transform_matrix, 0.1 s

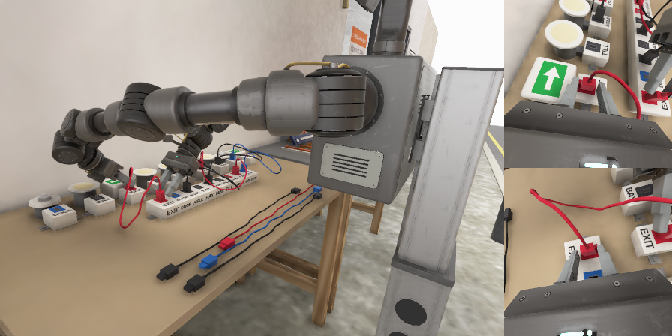R 564 214 66, -1 69 -73, 100 1 0, 34. L 710 243 67, 1 -76 -65, -100 -1 0, 34. Base. Camera -107 756 400, 53 -80 -28, -82 -57 7
right matrix: -0.010 1.000 -0.008 0.564 0.726 0.013 0.687 0.214 0.687 0.001 -0.726 0.066; gripper: 0.034
left matrix: 0.003 -1.000 0.006 0.710 -0.649 -0.006 -0.761 0.243 0.761 -0.002 -0.649 0.067; gripper: 0.034
base: 0.000 0.000 0.000

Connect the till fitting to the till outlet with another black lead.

right matrix: -0.010 1.000 -0.008 0.564 0.727 0.013 0.687 0.214 0.687 0.001 -0.727 0.067
left matrix: 0.004 -1.000 0.005 0.710 -0.648 -0.006 -0.762 0.244 0.762 -0.001 -0.648 0.067
